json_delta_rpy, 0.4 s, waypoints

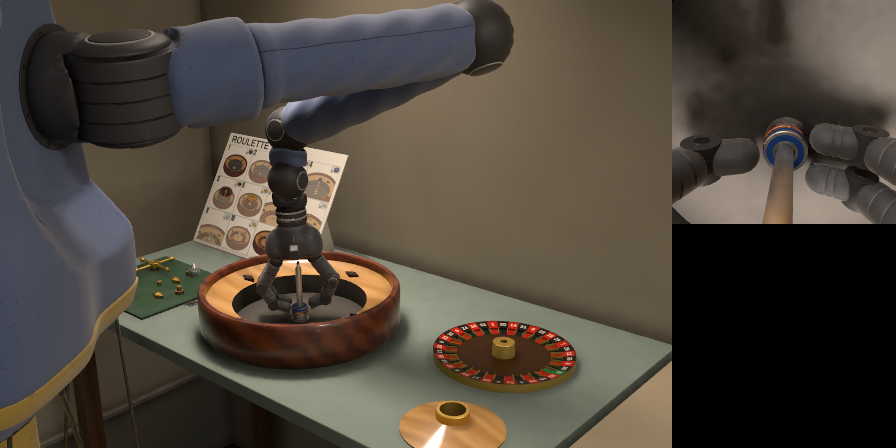R 595 -304 35, 0 -5 -100, -22 97 -5, 32, tips 0 -28 159, 15 26 160, -15 26 160. Base. Camera -903 -731 716, 93 22 -31, 22 -98 -3

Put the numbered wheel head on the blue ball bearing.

{"arm": {"position": {"x": 0.7, "y": 0.2, "z": 44.5}, "grip": 0.30, "thumb": {"thumb_x": 0.0, "thumb_y": -7.0, "thumb_z": 0.1}, "index": {"index_x": 0.0, "index_y": 7.0, "index_z": 0.0}, "middle": {"middle_x": 0.0, "middle_y": 7.0, "middle_z": 0.0}}}
